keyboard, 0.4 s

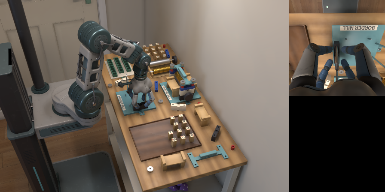R -19 1081 1136, -1 100 0, 46 0 89, 45, tips 0 -32 157, 32 0 157, 0 32 158, -32 0 158. Base. Camera 1141, 0 68 74, 100 0 0

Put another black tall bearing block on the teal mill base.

> d25 r90 s12 e1 z42 thumb 0 -21 0 index 21 0 0 middle 0 21 0 ring -21 0 0
